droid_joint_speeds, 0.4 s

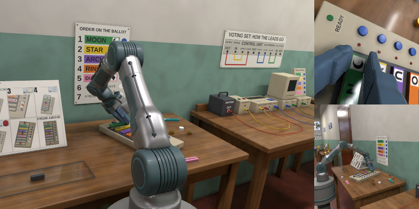R joints -3 43 82 -48 63 -89, 682 -126 62, 6 -66 -75, -89 -37 25, 22. Torso joints 37. Base. Camera -568 316 551, 86 -42 -28, -41 -91 10

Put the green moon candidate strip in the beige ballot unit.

[0.01, 0.00, 0.04, -0.04, -0.04, 0.03, 1.00, 0.000, 0.000, 0.000, 0.000]
